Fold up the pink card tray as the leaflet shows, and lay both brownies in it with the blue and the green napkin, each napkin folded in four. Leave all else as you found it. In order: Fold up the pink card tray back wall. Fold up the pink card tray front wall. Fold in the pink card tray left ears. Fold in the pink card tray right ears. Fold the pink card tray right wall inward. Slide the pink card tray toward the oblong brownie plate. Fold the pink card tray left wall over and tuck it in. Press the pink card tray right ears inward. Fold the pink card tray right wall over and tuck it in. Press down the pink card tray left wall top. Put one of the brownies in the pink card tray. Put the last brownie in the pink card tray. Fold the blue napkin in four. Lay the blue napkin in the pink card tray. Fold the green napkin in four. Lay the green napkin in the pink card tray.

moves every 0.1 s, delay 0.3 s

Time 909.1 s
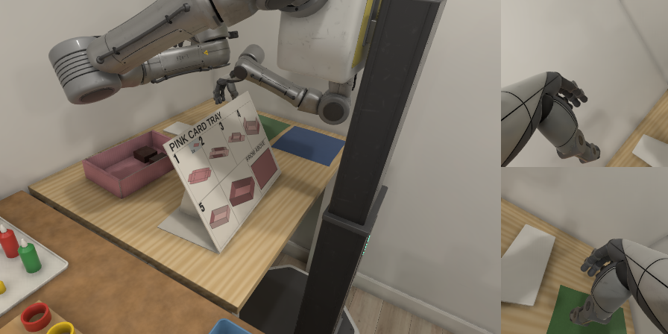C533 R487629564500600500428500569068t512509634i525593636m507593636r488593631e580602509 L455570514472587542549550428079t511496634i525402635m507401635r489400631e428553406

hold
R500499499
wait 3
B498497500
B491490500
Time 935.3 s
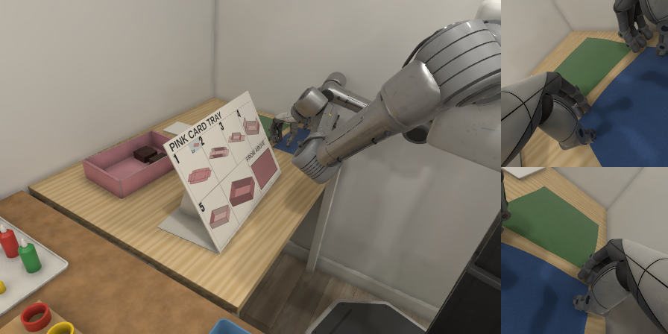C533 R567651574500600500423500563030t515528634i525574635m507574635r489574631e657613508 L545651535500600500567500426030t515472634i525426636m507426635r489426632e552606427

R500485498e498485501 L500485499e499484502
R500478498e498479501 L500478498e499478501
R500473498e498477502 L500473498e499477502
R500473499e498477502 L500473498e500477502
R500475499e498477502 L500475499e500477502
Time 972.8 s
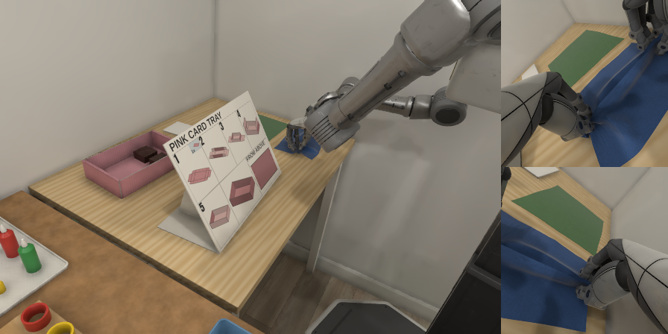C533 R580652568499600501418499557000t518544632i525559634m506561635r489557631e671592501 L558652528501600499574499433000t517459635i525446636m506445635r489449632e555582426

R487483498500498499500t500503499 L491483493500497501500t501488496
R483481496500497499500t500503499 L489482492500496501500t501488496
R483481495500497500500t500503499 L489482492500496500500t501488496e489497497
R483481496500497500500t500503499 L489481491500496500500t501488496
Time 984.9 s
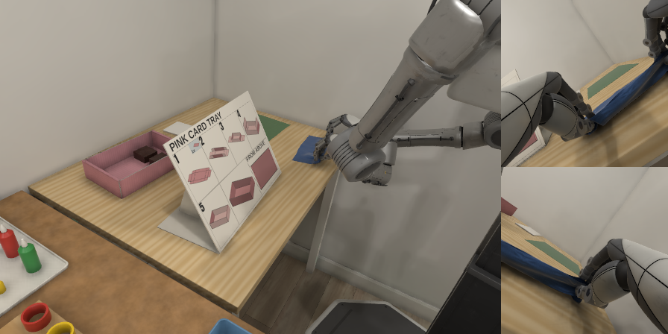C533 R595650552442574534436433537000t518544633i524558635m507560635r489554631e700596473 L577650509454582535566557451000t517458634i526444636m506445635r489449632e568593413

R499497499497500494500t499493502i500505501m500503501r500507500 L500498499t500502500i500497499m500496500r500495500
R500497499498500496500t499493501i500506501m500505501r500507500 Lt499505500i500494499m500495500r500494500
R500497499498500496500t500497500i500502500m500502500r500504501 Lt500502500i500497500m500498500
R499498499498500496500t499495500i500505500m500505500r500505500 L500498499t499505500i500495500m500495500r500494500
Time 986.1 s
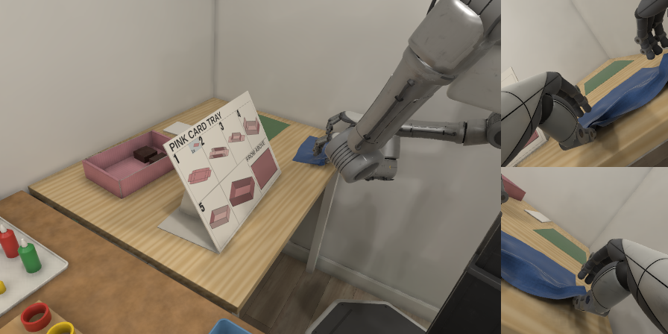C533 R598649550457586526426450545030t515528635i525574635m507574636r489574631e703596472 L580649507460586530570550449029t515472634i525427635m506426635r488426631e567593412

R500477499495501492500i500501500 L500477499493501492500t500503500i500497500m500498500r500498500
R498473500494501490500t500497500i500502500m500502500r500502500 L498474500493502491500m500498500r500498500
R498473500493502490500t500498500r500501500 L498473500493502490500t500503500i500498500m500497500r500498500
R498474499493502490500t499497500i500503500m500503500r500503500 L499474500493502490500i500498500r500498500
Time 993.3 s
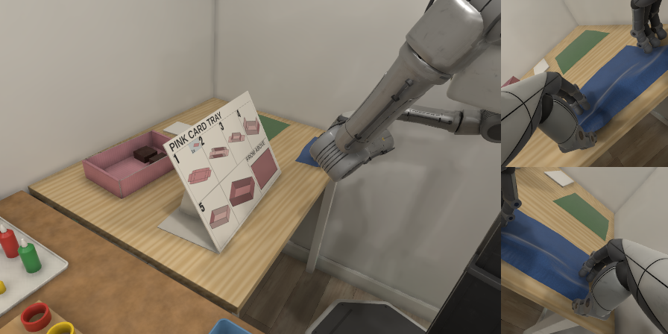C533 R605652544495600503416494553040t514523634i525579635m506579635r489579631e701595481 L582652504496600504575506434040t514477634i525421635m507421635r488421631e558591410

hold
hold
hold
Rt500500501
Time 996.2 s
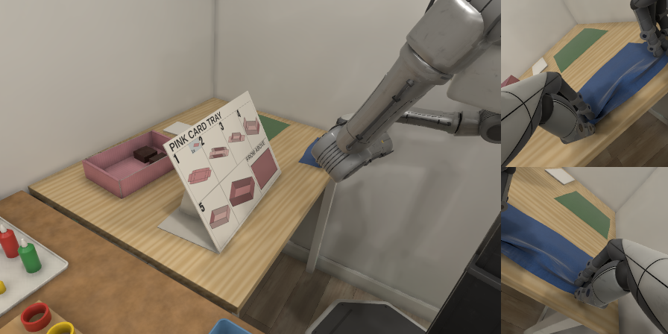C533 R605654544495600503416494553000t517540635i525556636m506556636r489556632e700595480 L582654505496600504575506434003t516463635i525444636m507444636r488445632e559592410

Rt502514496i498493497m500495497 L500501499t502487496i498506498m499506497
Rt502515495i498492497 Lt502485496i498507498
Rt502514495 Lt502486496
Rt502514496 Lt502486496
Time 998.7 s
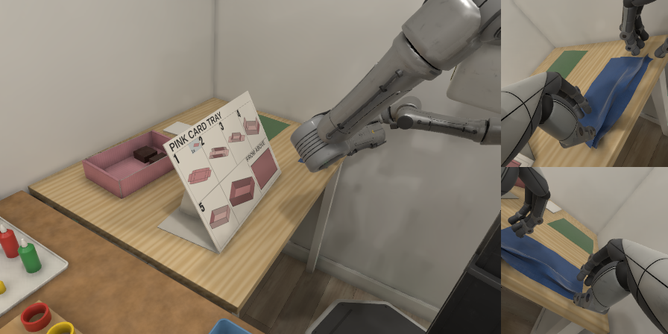C533 R611644537471594518421465550023t515531634i525570635m507570635r489571632e712593464 L581646507497600504548505412025t515470634i525429635m506429635r488428632e546586410

R511502482508500512500t500498500i500501500m500501500r500501500 L501500506500518500500t500502500i500498500m500498500r500498500
R511502482507500512500t499496500i500504500m500503500r500503500 L501500505500518500500t499505500i500496500m500496500r500496500
R510503482507500512500t499495500i500505500m500505500r500505500 L501499504500518500500t500502500i500498500m500498500r500498500
R507505483506500510500m500505500 L500499505500518499500t499505500i500495500m500495500r500495500
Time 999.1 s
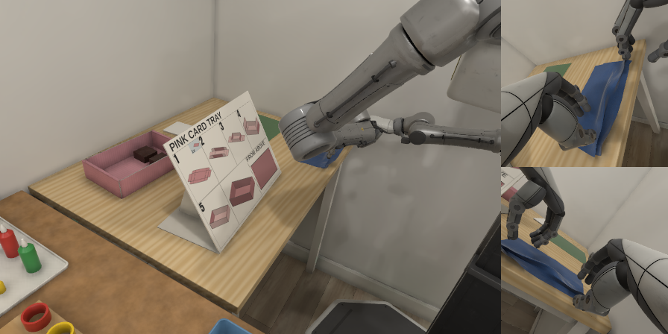C533 R615644531455584529429446545030t515528634i525574635m507574635r489574632e717591451 L582646510498600504524504403033t515474634i525425635m506424635r488424632e538581412

R503507484505500507500 L501499506499518499500t500502500i500498500m500498500r500498500e484480514
R502509484504499506500 L501500505499518500500t499503500i500497500m500497500r500497500e485478517
R502509484504499507500 L501500505500518500500e487478517
R503508484504499507500 L501500505500518499500t500503500i500497500m500497500r500497500
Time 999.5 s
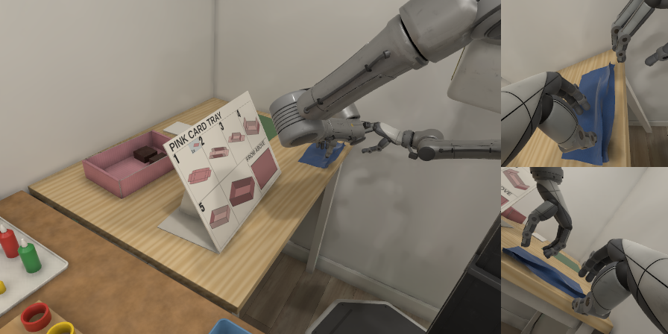C533 R618645524443573536438432539039t514523634i525578635m507579635r488579632e720589444 L582646513499600504497504400041t514478634i525420635m506420635r488420632e532575416

R502508483504500507500 L501499505499518499500
R502509484504500507500 L502499505499518500500
R502509484504499507500 L502499506500518500500t500502500i500498500m500498500r500498500
R502509484504499506500 L501499506500518500500m500499500
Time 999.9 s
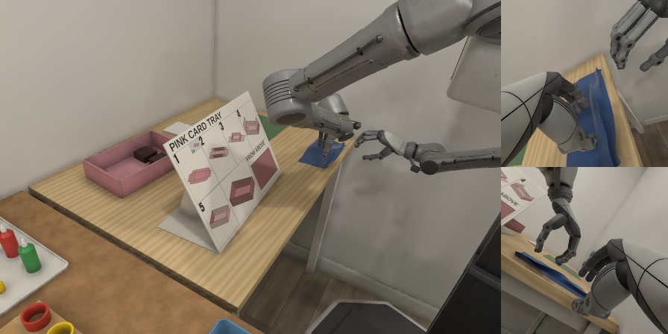C533 R618648518436565540444424534040t514523634i525579635m507579635r488580632e719589442 L583647515500600503471503404047t513481634i525418635m507417635r488417632e527566423

R503509485504500506500 L501499505499517500500t500502500m500498500
R502508484504500507500 L502499505499517500500m500499500
R502507486503499506500 L502499505499518500500t500502500i500498500m500498500r500498500
L501499505499518500500m500499500
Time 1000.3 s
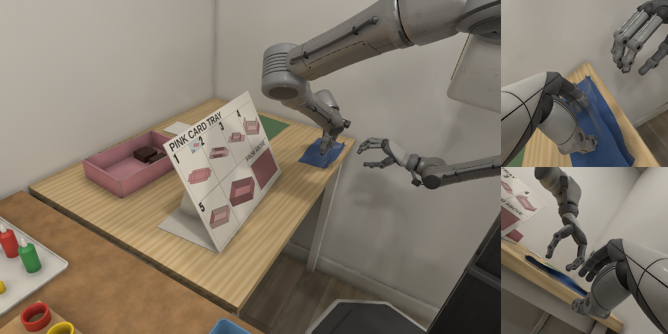C533 R619652512429556543452417529040t514523634i525579635m507579635r488580632e717590441 L584647518500600503447503415051t513483634i525416635m507416635r488415632e525555433

R500501497 L500500505500515500500
L500503503500508500500
L500505499
R500499498501500500500 L500503497
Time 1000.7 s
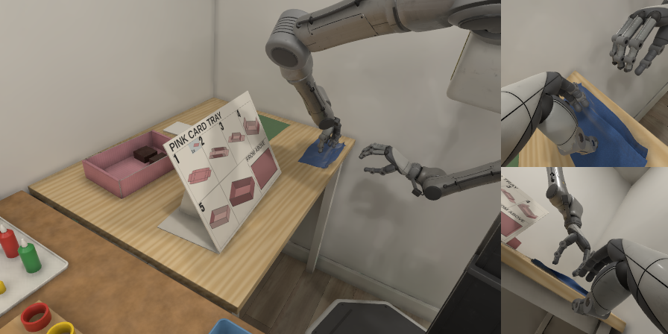C533 R619654508426550545458413526040t514523634i525579635m507579635r488580632e714591441 L584647521501600502427502432054t513484634i525414635m507414635r488413632e529540447

L499501498
R500499499
hold
hold
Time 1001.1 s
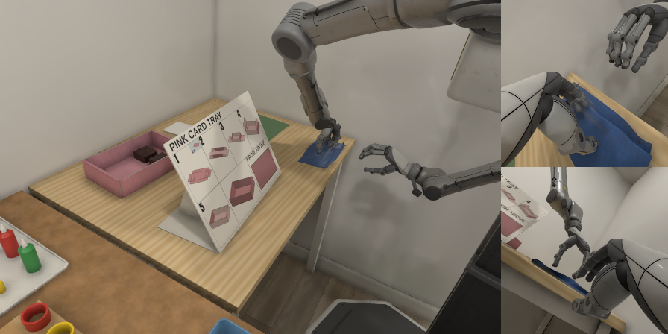C533 R619654508426550545458413526040t514523634i525579635m507579635r488580632e714591441 L584649521501600502424502435055t513485634i525414635m507414635r488413632e533537452

hold
R500500500
hold
hold
hold
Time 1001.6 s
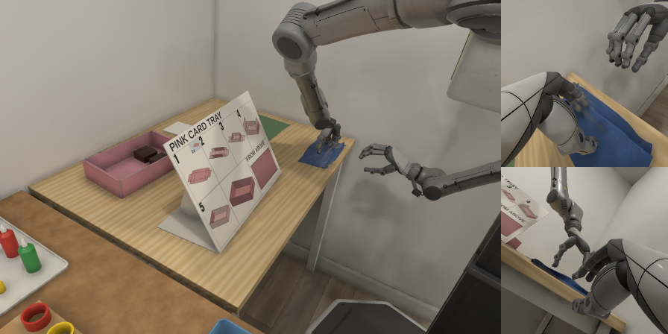C533 R619654508426549545458413526040t514523634i525579635m507579635r488580632e714591441 L584649521501600501424502435055t513485634i525414635m507414635r488413632e533537452

L500502497
L500505496
L500506496
L500506496
L500506496
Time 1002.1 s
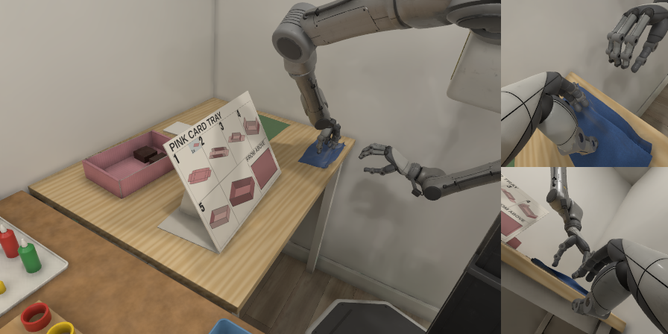C533 R619655508426549545458413526040t514523634i525579635m507579635r488580632e714591441 L584649521501600501424502435055t513485634i525414635m507414635r488413632e533538452

L500506497
L500506497
L500505496
L500503497
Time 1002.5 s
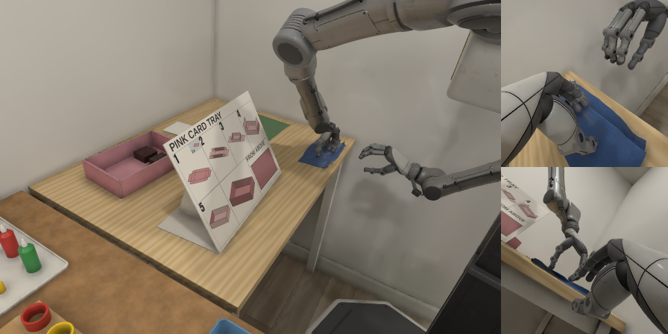C533 R619655508426549545458413526040t514523634i525579635m507579635r488580632e714591441 L584652520501600501424502435055t513485634i525414635m507414635r488413632e533540451

hold
hold
L501502498501494499500
L501502498501488498500
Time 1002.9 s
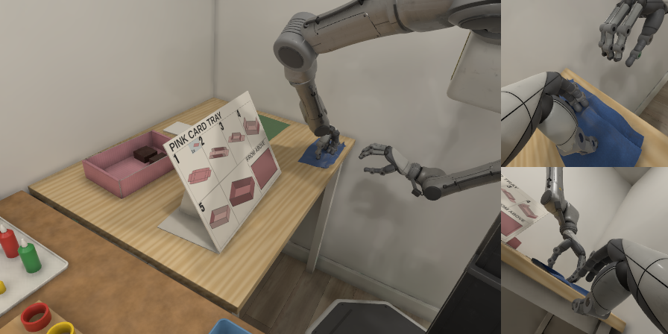C533 R619655508426549545458413526040t514523634i525579635m507579635r488580632e714591441 L584654520501600501424502435054t513484634i525414635m507414635r488413632e534542450

L500502498501485499500
L499502499501484499500
L499502499501484499500t500499500
L500502499501484499500
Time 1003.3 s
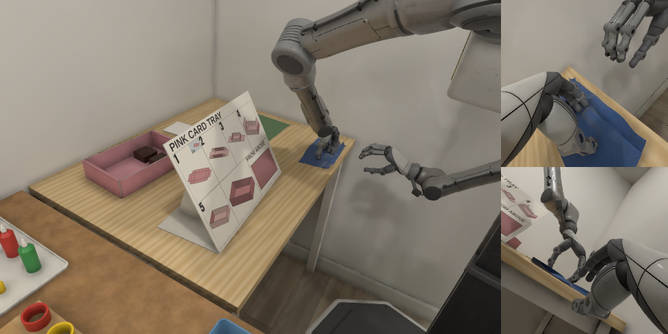C533 R619655508426549545458413526040t514523634i525579635m507579635r488580632e714591442 L584654520501600502430502429055t513485634i525414635m507414635r488413632e532546446

L501502499501484500500
L501502500501484500500
L501502501501485500500e511525483
L501502501501485499500
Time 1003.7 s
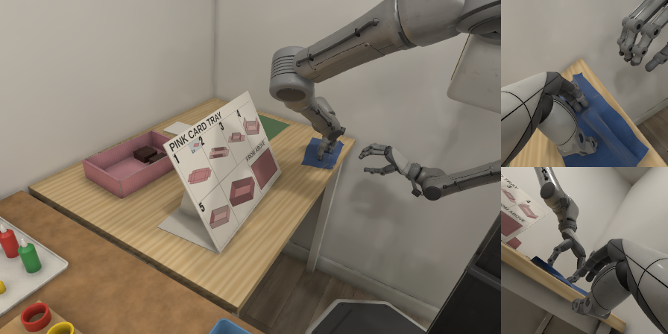C533 R619655508426549545458413526040t514523634i525579635m507579635r488580632e714591442 L584654520501600502447502415055t513485634i525414635m507414635r488413632e530559435

L501502501501484499500t500498500
L501502501501484500500
L502502502501484500500t500498501
L501502502501485500500t500498501
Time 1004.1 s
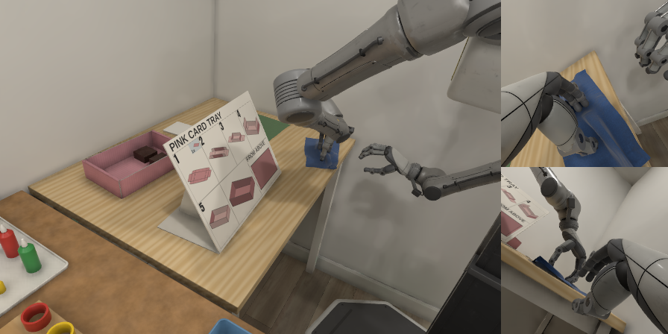C533 R619655508426549545458413526040t514523634i525579635m507579635r488580632e714592441 L584654521501600502466502406056t513486634i525414635m507414635r488413632e533568428

L501502501501490500500
Lt501497500
hold
hold
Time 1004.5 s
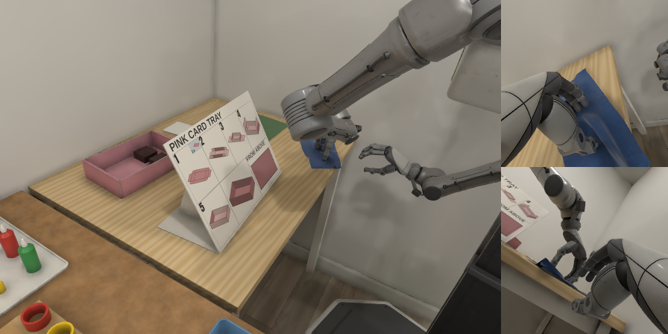C533 R619655508426549545458413526040t514523634i525579635m507579635r488580632e714592441 L585654522500600502488502401056t513486634i525414635m507414635r488413632e540576424

R498494500498500497500 L500495498t501496500
R497489501496500493500 L500488499
R497485501495500492500 L500482499t500499500e491493500
R497485501495500492500i500501500 L500481499t500502500e490492502
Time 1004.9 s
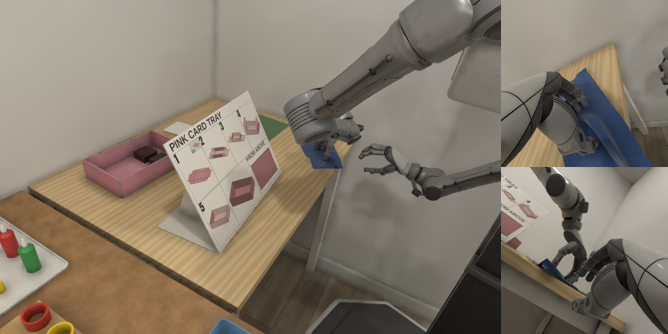C533 R619655508426549545458413526040t514523634i525579635m507579635r488580632e714592442 L585654522500600502491502400056t513486634i525414635m507414635r488413632e541577423

R496487503494501490500t500499500m500501500r500501500 L500481498e490492502
R493489507492502488500 L498482497t500499500i500501501m500502500r500502500
R492489509491502486500t500498500i500501500m500502500r500501500 L488484490501499500500m500501500r500503500
R491490509491502486500t500499500m500501500 L479487482502497500500t501490499i500505500m500502500r500506500
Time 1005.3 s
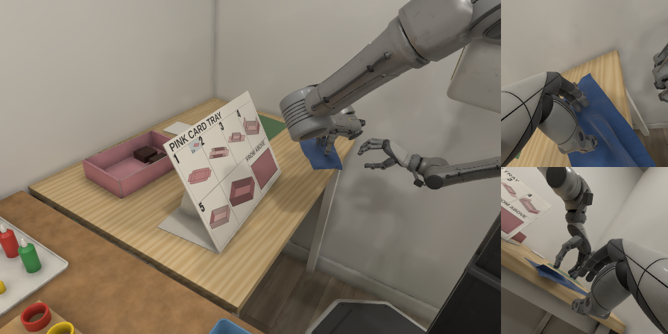C533 R618650509431560541449420531040t514523634i525579635m507579635r488580632e718589437 L585648522500600503491503400053t513483634i525414635m507414635r488413632e538575423

R492490508492503487500t500498500i500502500m500502500r500502500 L473489477502496500500t500498500i500503500m500503500r500502500
R492490508492503487500i500501500m500501500 L473489476501497500500t501497500i500505500m500505500r500504500
R492490509492503486500t500498500i500502500m500502500r500502500 L473489477501497500500t500498500i500505500m500505500r500504500e477492476
R491491509491502486500m500501500 L473489477501497500500t501496500i500506500m500505500r500506500
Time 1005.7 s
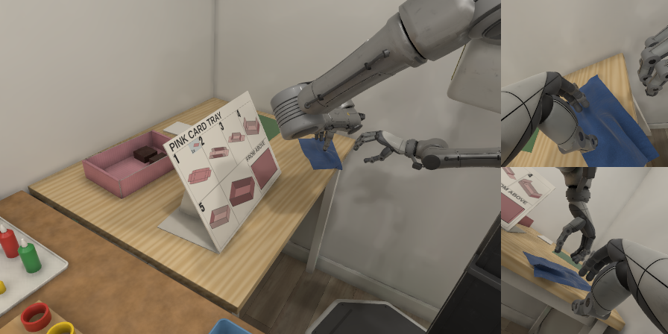C533 R616647513446577534436436542043t514521634i525580635m507581635r488581632e717588433 L580642519500600504494504400049t514480634i525416636m507415635r488416632e532573419

R491491509491502486500t500498500i500502500m500502500r500502500 L473489478501497500500t501496500i500505500m500505500r500505500
R492491509492503487500t500499500m500501500r500501500e481512514 L473489477501497500500m500501500r500505500
R493494508493509491500t500497500i500502500m500502500r500502500e475511503 L474489477501496500500t501487497i499508498m500504499r500504500
R493498506494514496500t500499500i500501500m500501500e467509490 L474489477501496500500t500499500i500503500m500503500
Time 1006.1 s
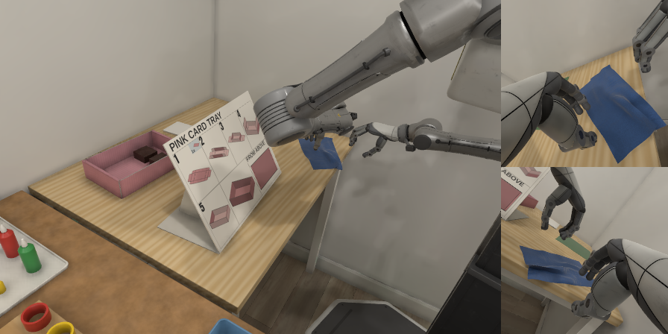C533 R613644516463589525427455552047t513519634i525582635m507583635r488583632e711591433 L569637509500600506498506400038t514476634i525422636m507421635r488422632e522571408

R492499505496517498500t500497500i500503500m500503500r500503500e463506483 L474489477501497500500t500498500i500504500m500504500r500504500
R491500504496517498500t500499500i500501500m500501500r500501500e461505484 L475489478501497500500m500504501
R491500505496517498500t500497500i500503500m500503500r500503500e462504487 L484493486t500498500m500505500
R493500505496516498500e468504492 Lt500494499i500504499m500502499
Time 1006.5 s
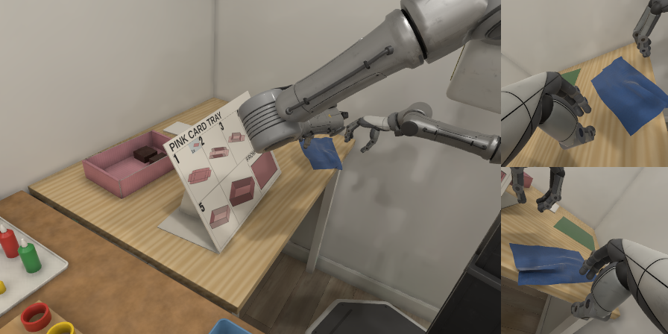C533 R610642520477596518429471564051t513517634i525584635m507584636r488585632e701595434 L557633500500600508503508400024t516468633i524429635m506426635r488427632e515568396

R496500504498511499500e492504507 Lt501485496i499509498m500503498
Re518503523 Lt500500501i500500501m500501500
Re531502534 Lt499499500i501500500m500501500
Re532500539 Lt499507502i501495501m500499501
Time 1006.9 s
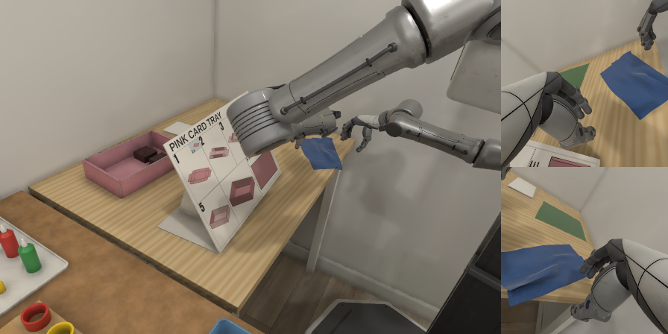C533 R607642522484597516446478581056t513515634i525587635m507587636r488588632e686597429 L550630494500600509506509401020t516468634i524432635m506431635r488430632e511566389

Re531499542
Re528496544
R498500501499503500500t500498500i500502500m499501500r500502500e513499533
R496500503497510499500e491504515
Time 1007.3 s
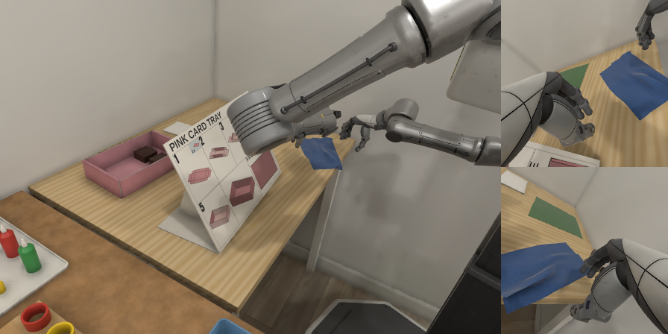C533 R606642522485597517449478583057t513514634i525587635m507588636r488588632e696598440 L550630495500600509506509401015t516464633i525434635m506432635r488430632e511566389

R493500504495515499500t500497500i500502500m500502500r500502500e477507507
R491499505495517498500i500502500m500502500e474507509
R491499505495517498500t500497500i500503500m500503500r500502500e473507512
R492499506496517498500e473506514
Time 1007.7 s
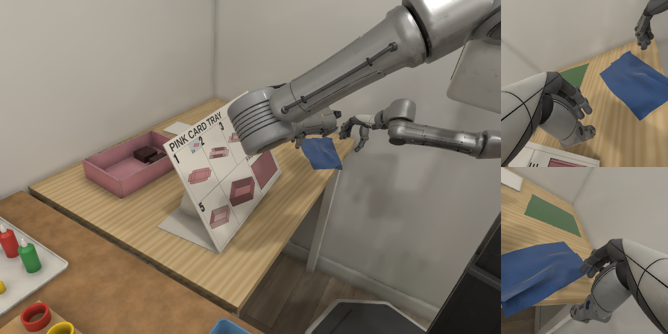C533 R606642523487598516455480587059t512513634i525589635m506589636r488590632e702598453 L550630495499600509506509401020t516467634i525431635m506431635r488430632e511566389

R493499506496517498500t500497500i500502500m500503500r500503500e473505515
R493500506495517498500e473504516
R493500506495517498500t500498500i500503500m500503500r500503500e472503517
R492499506496517498500t500498500e472502518
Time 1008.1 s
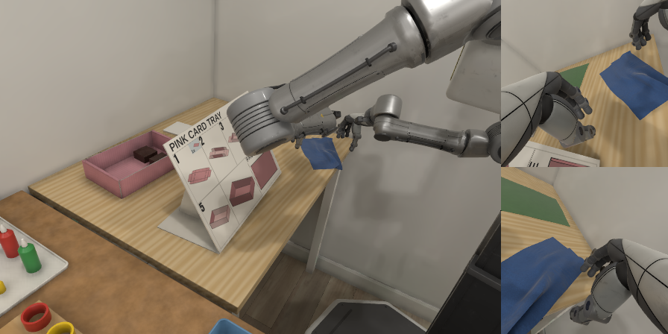C533 R602642526492599512478487597065t512510634i525592635m506591635r488592632e691600457 L550630495500600509506509401020t516467634i525431635m506431635r488430632e511566389

R492499506496517498500t500497500i500503500m500502500r500503500e472501519
R493499506495517498500e472500519
R495503505496513498500m500501500e479499517
R498508502e491499514
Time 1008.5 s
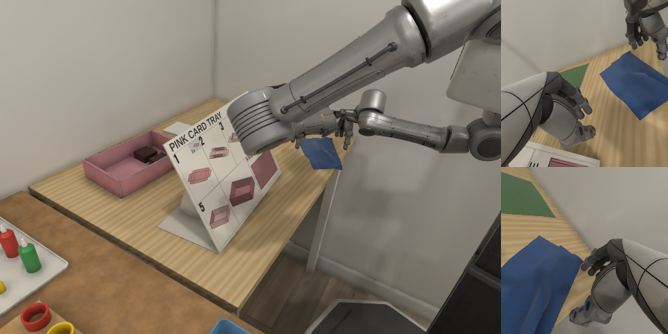C533 R599643528496600507499493600070t512508634i525594635m506594635r488595632e681601463 L550630495499600509506509401020t516467634i525431635m506431635r488430632e511566389

R500512500e501498513
R501514499500500500500e505497516
R501511499e504497515
hold
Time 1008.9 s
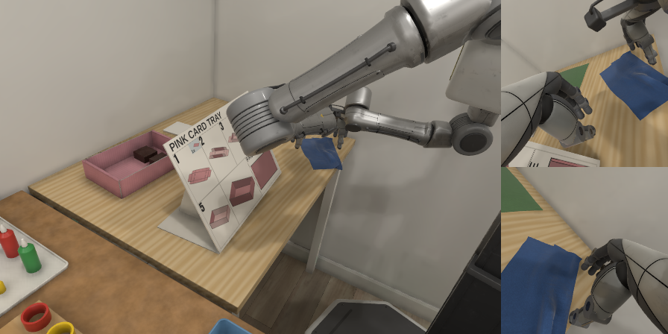C533 R596644530500600501520499598074t511506634i525596635m506596635r488597632e673601470 L550630495500600509506509401020t516467634i525431635m506431635r488430632e511566389

hold
hold
hold
hold
